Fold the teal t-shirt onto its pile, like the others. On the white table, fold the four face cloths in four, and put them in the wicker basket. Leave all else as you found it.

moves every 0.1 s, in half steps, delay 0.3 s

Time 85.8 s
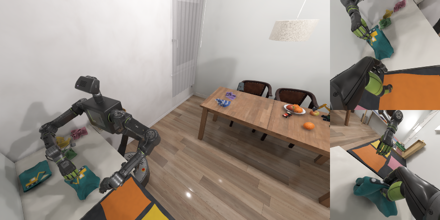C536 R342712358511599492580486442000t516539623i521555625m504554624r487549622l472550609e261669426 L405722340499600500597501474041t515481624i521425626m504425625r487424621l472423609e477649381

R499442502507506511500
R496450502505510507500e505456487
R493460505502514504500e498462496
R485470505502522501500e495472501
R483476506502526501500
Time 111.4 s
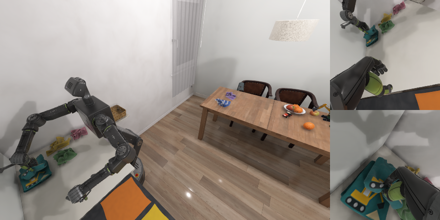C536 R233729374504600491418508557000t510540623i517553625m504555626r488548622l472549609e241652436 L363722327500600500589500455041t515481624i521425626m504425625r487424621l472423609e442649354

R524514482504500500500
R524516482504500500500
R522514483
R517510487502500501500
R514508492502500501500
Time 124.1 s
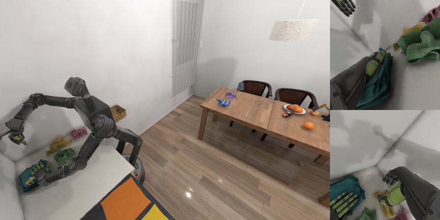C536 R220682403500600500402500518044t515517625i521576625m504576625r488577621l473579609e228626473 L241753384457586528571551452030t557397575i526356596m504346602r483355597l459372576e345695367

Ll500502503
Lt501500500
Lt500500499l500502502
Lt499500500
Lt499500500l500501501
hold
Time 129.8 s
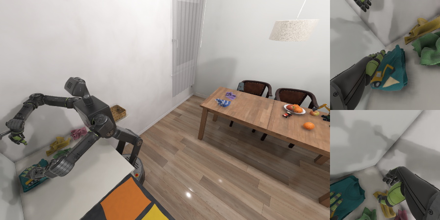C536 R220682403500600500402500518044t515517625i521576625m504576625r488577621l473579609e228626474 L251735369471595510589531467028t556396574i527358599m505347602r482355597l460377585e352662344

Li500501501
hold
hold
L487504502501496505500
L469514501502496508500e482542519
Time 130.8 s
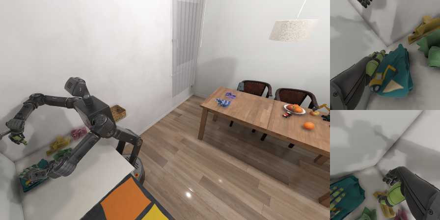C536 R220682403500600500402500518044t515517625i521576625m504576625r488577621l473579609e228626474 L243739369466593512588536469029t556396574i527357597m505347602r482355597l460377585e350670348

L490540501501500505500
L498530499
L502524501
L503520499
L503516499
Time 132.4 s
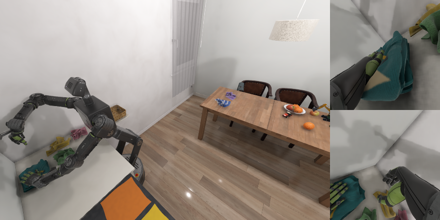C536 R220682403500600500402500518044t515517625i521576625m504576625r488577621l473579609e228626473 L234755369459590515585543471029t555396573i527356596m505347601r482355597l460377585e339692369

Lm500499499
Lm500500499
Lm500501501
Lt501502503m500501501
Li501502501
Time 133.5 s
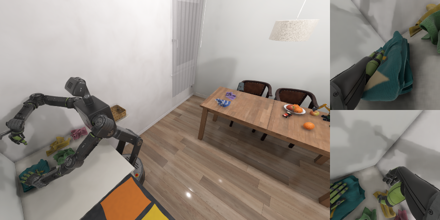C536 R220682403500600499402500518044t515517625i521576625m504576625r488577621l473579609e228626473 L234755369459590515585543471029t556396574i527357597m504346602r482355597l460377585e339692369

Li500500501m501501500e500510512
L505508499
Li499501501e502516517
hold
Le501516519
hold
L505500499m500500501e504510509
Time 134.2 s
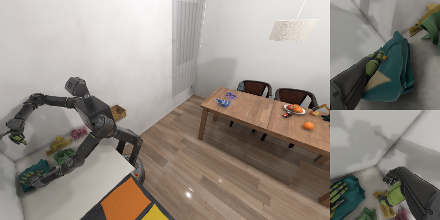C536 R220682403500600499402500518044t515517625i521576625m504576625r488577621l473579609e228626473 L234755369459590515585543471029t555397575i527356597m505347602r482355597l460377585e340693371

L505490499t500501502e510504494
L503476499i500500501e517498482
L503460499e521492473
L511454497e529492466
L523454497499500502500t500499499i500500499e536494461
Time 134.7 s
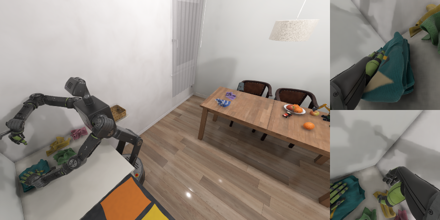C536 R220682403500600499402500518044t515517625i521576625m504576625r488577621l473579609e228626473 L234754369460591515586542471030t555397575i526357597m505347602r482355597l460377585e341696373

L535448495t500499498i500500499e550492450
L546436492e559482442
L557434489501498498500e564472438
L563438488502496497500e565466440
L569452489502492492500
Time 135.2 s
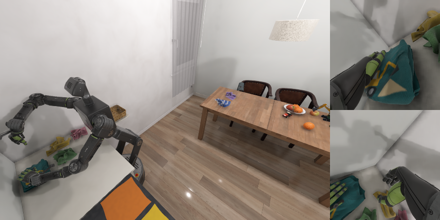C536 R220682403500600499402500518044t515517625i521576625m504576625r488577621l473579609e228626474 L238744368460591513586542470029t556397575i526357597m505347602r482355597l460377585e351695362

L574458488502488489500
L577460487501486487500
L578462485501486487500
L576464484501486487500
L576464484501486487500
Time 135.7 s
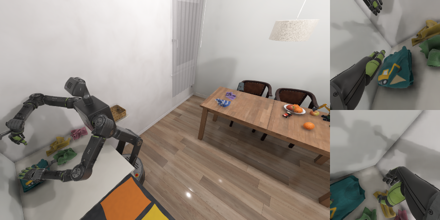C536 R220682403500600500402500518044t515517625i521576625m504576625r488577621l473579609e228626474 L255730364464593510590537476029t555396574i527357597m505347602r482355597l460377585e369686347

L576464484499486486500
L576464481499484486500
L576464481499484486500
L577464482501486487500
L576464484501486487500
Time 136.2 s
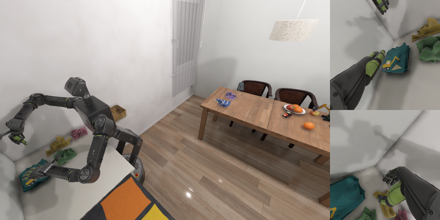C536 R220682403500600500402500518044t515517625i521576625m504576625r488577621l473579609e228626474 L276720359475597505596526489029t555396574i527357597m505347602r482355597l460377585e386680341

L575466483499486486500
L575466483499486486500
L575466483499486486500e554458499
L576464481499486486500
L575464483501486487500
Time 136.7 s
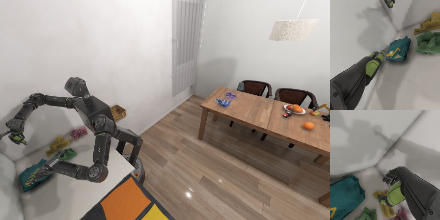C536 R221682403500600500402500518044t515517625i521576625m504576625r488577621l473579609e228626474 L296711353486599502599514503029t555396574i527357597m505347602r482355597l460377585e402672339

L564470486500488488500
L545478489499492490500
L525488496500496496500
hold
L502498501
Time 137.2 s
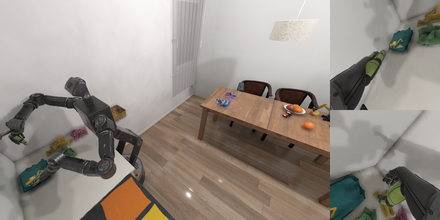C536 R221682403500600500402500518044t515517625i521576625m504576625r488577621l473579609e228626474 L316703348497600500599502516029t555396574i527357597m505347602r482355597l460377585e417662340

hold
hold
hold
B499501501
B494506504
B486513510
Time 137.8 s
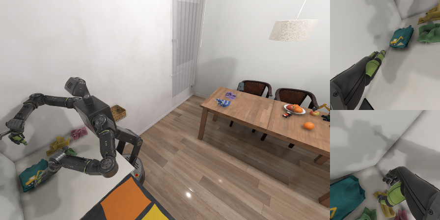C536 R221682403500600500402500518044t515517625i521576625m504576625r488577621l473579609e228626473 L319702348500600500598500517029t555396574i527357597m505347602r482355597l460377585e419661341

B478521516
B470528521
B463534525
L506498501500500500500 B458539529
B454542533
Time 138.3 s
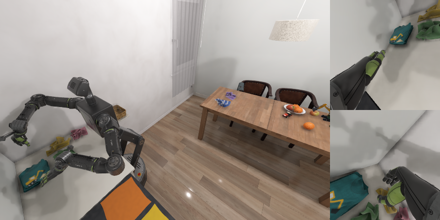C536 R231682400501600500401501514044t515518625i521576625m504576625r488577621l473579609e235626471 L332702348500600500598500521029t555396574i527357597m505347602r482355597l460377585e430661343

B451544534
B450545535
B451545534
B453543533
B457540531
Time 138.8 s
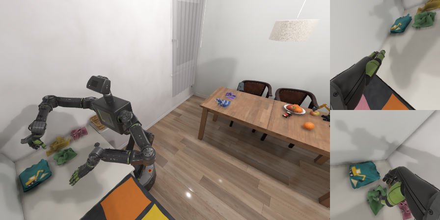C536 R271682391500600500400500503044t515517625i521576625m504576625r488577621l473579609e265626463 L377702351500600500595500532029t555396574i527357597m505347602r482355597l460377585e472661358

B462535528
B468530523
B474524518
B482517513
B491509507
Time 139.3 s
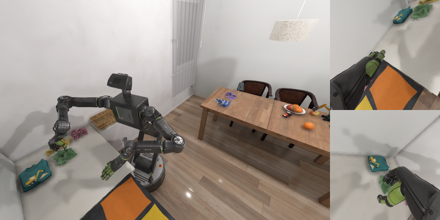C536 R311682387500600500400500491044t515517625i521576625m504576625r488577621l473579609e297626458 L421702360500600500590500543029t555396574i527357597m505347602r482355597l460377585e515661378

B498503503
B502502505
B504505511
B506509517
L509498501 B507512523
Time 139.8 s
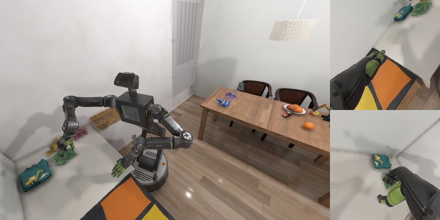C536 R322682387500600500401500488044t515517625i521576625m504576625r488577621l473579609e308626457 L433701363500600500589500546029t555396574i527357597m505347602r482355597l460377585e529661386

B508515529
B510518535
B512521541
B514523546
B515525551
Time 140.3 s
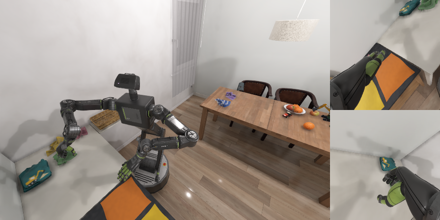C536 R333682373500600500402500479044t515517625i521576625m504576625r488577621l473579609e313626443 L446701358500600500585500553029t555396574i527357597m505347602r482355597l460377585e539661388

B516528555
B517531560
B518533564
B519534568
B520536572
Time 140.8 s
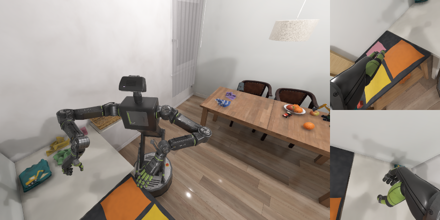C536 R364682344501600500408500462044t515517625i521576625m504576625r488577621l473579609e330626411 L477701350500600500574500568029t555396574i527357597m505347602r482355597l460377585e562661397

B521539575
B521540578
B522541580
B523542583
B523544584
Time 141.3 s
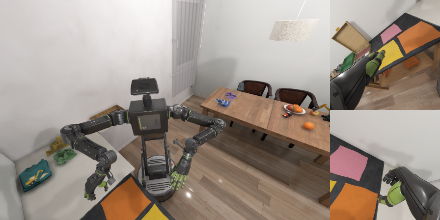C536 R416682314501600500421500439044t515518625i521576625m504576625r488577621l473579609e365626371 L524701350500600500553500585029t555396574i527357597m505347602r482355597l460377585e593661417

B523544586
B524545586
B524544586
B523545587
B523544587
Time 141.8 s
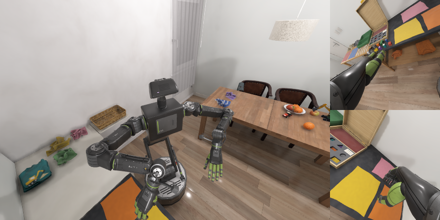C536 R486682298500600500444500417044t515517625i521576625m504576625r488577621l473579609e418626337 L577702366500600500524500597029t555396574i527357597m505347602r482355597l460377585e621661451

B523544585
B523543584
B523542582
B523541581
B522540578
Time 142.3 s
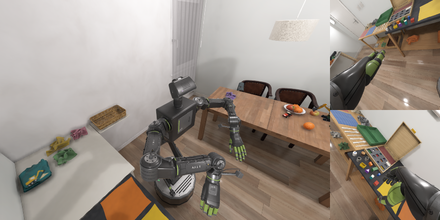C536 R558682305500600500473500404044t515517625i521576625m504576625r488577621l473579609e482626321 L623702398500600500492500600029t555396574i527357597m505347602r482355597l460377585e638661493

B520539575
B519537571
B519535568
B518532564
B517530559
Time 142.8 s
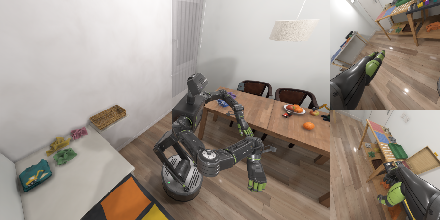C536 R619682331500600500502500400044t515517625i521576625m504576625r488577621l473579609e543626324 L654702439500600500464500593029t555396574i527357597m505347602r482355597l460377585e642661535

B516528555
B515525550
B513523546
B512520540
B510517534
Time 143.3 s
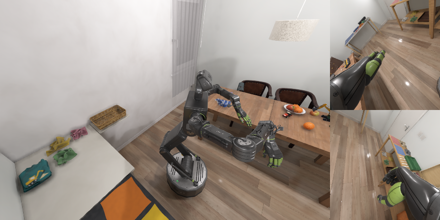C536 R659682363500600500525500403044t515517625i521576625m504576625r488577621l473579609e588626339 L669702476500600500444500583029t555396574i527357597m505347602r482355597l460377585e635661567

B509514528
B507512523
B505509517
B503505511
B502502505
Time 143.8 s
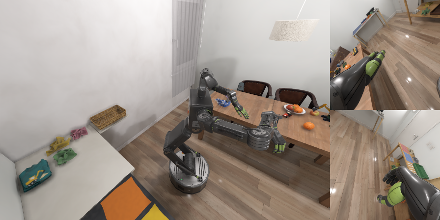C536 R679682386500600500537500407044t515517625i521576625m504576625r488577621l473579609e614626354 L674702499500600500433500574029t555396574i527357597m505347602r482355597l460377585e628661586

hold
hold
hold
hold
hold
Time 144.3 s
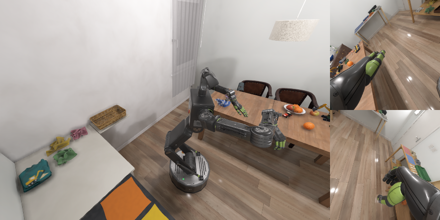C536 R683682391500600500540500408044t515517625i521576625m504576625r488577621l473579609e620626358 L675701504500600500431500572029t555396574i527357597m505347602r482355597l460377585e626661591

B500500499
B499500495
B498500487
B497501479
B496501472
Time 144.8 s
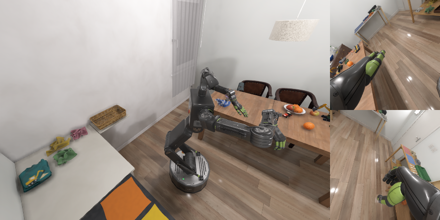C536 R683682390500600500540500408044t515517625i521576625m504576625r488577621l473579609e620626358 L675702503500600500431500573029t555396574i527357597m505347602r482355597l460377585e626661590

B495501465
B494501459
B494501452
B493502446
B492502440
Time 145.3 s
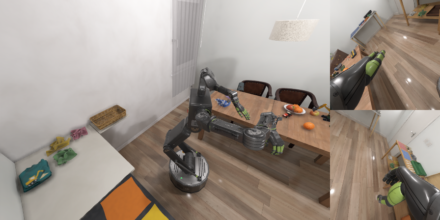C536 R672682380500600500530500405044t515517625i521576625m504576625r488577621l473579609e608626354 L675702493500600500439500579029t555396574i527357597m505347602r482355597l460377585e634661586

B491502435
B490502430
B490503426
B489503422
B489503420
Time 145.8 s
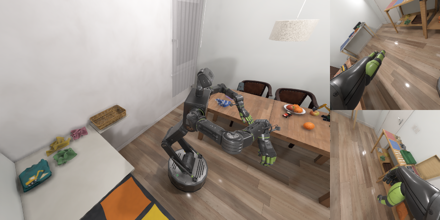C536 R646682361500600500509500400044t515517625i521576625m504576625r488577621l473579609e579626350 L674702470500600500457500590029t555396574i527357597m505347602r482355597l460377585e652661571

B489502417
B489503416
B488503415
B488503415
B488503416
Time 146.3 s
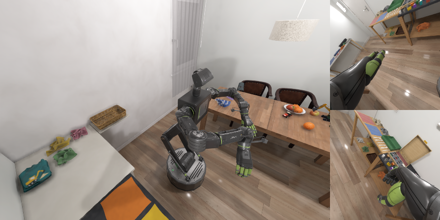C536 R604682345500600500479500402044t515517625i521576625m504576625r488577621l473579609e538626354 L663701441500600500486500599029t555396574i527357597m505347602r482355597l460377585e671661544

B489503416
B489503419
B489502421
B489502424
B490502428
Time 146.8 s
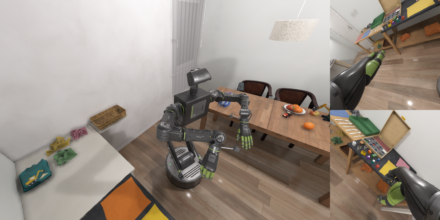C536 R557682342501600500450500414044t515517625i521576625m504576625r488577621l473579609e497626371 L643701416500600500517500598029t555396574i527357597m505347602r482355597l460377585e683661510

B491503433
B492502437
B492502443
B493502449
B494501455
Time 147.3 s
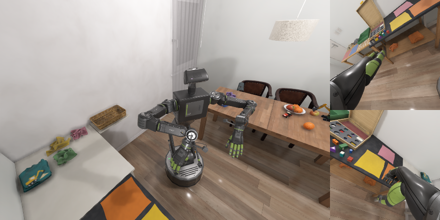C536 R517682352501600500428500430044t515517625i521576625m504576625r488577621l473579609e466626396 L619701399500600500543500590029t555396574i527357597m505347602r482355597l460377585e684661479

B495501461
B495501468
B496501476
B498500484
B499500491
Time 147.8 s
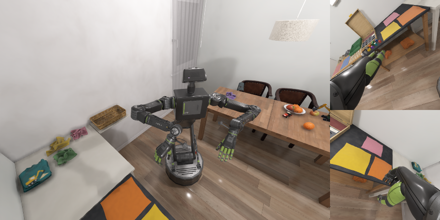C536 R493682363501600500417500444044t515517625i521576625m504576625r488577621l473579609e451626417 L603701392500600500558500581029t555396574i527357597m505347602r482355597l460377585e679661458

B500500495
B500498494
B499496487
B498494478
B498492470
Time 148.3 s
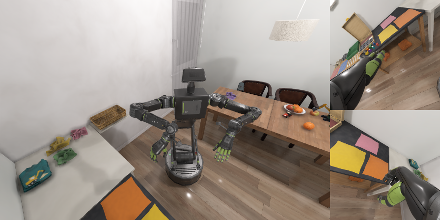C536 R488682367500600500415500448044t515517625i521576625m504576625r488577621l473579609e447626424 L598702391500600500562500579029t555396574i527357597m505347602r482355597l460377585e677661452

B498490463
B497489456
B497487450
B497485444
B496483438
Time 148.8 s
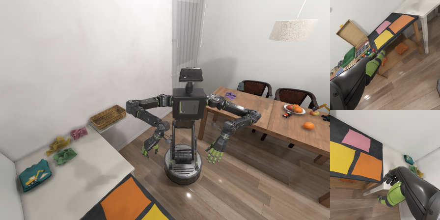C536 R471682375500600500410500457044t515517625i521576625m504576625r488577621l473579609e437626435 L583702388500600500570500572029t555396574i527357597m505347602r482355597l460377585e670661442

B495482433
B495481428
B494481424
B494480421
B494479418
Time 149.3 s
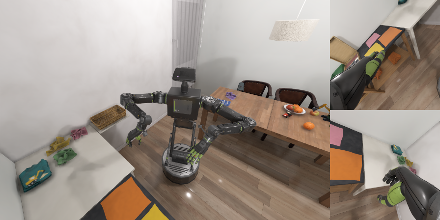C536 R437682398500600500402500478044t515517625i521576625m504576625r488577621l473579609e419626463 L550702385500600500584500554029t555396574i527357597m505347602r482355597l460377585e648661420

B494478416
B494478416
B494478416
B494478415
B494478417
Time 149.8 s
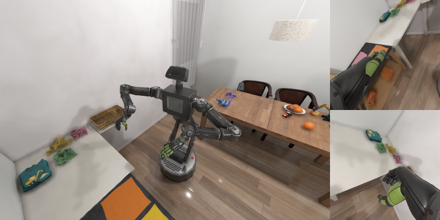C536 R403682440500600500400500508044t515518625i521576625m504576625r488577621l473579609e405626507 L507702394500600500596500526029t555396574i527357597m505347602r482355597l460377585e611661399

B494478419
B494479421
B495480424
B495482429
B495483434
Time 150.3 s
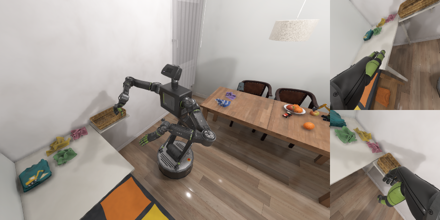C536 R382682493500600499408500538044t515517625i521576625m504576625r488577621l473579609e404626555 L467702417500600500600500496029t555396574i527357597m505347602r482355597l460377585e567661389

B496484438
B497485443
B497487450
B497488457
B498490464
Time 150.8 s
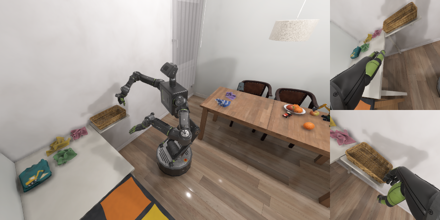C536 R378682538500600499420500560044t515517625i521576625m504576625r488577621l473579609e415626594 L441701444500600500596500471029t555396574i527357597m505347602r482355597l460377585e529661391

B498493472
B498495479
B499496486
hold
hold
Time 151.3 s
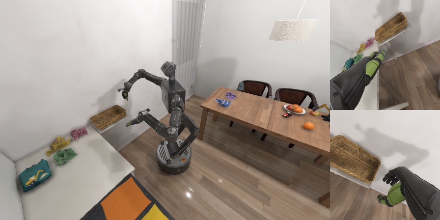C536 R380682563500600499429500571044t515517625i521576625m504576625r488577621l473579609e426626615 L429701461500600500591500458029t555396574i527357597m505347602r482355597l460377585e508661397

hold
hold
hold
hold
hold
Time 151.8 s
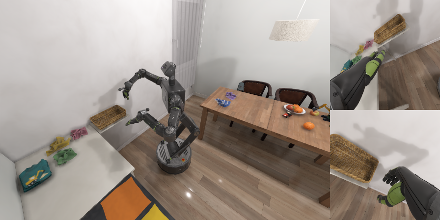C536 R381682566500600500431500572044t515517625i521576625m504576625r488577621l473579609e429626618 L428702463500600500590500456029t555396574i527357597m505347602r482355597l460377585e505661399

hold
L516508496501496503500
L536520491499490506500
L556534484499484509500
L569542480498480511500
L577546480498478511500
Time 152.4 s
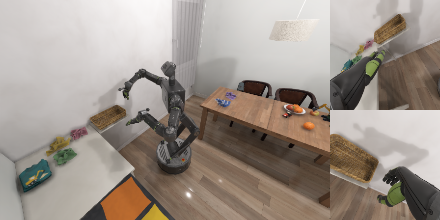C536 R381682566500600500431500572044t515517625i521576625m504576625r488577621l473579609e429626618 L429702463499600500590501457029t555396574i527357596m505347602r482355597l460377585e506661398

L571544481500478512500
L546528488500486507500
hold
L500500500
hold
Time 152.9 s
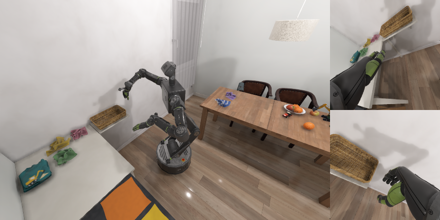C536 R381682566500600500431500572044t515517625i521576625m504576625r488577621l473579609e429626618 L445713457489599498596510475029t555396574i527357596m505347602r482355597l460377585e527657396

hold
hold
L509512492501496503500
L516528481501492505500
L523546469501488505500
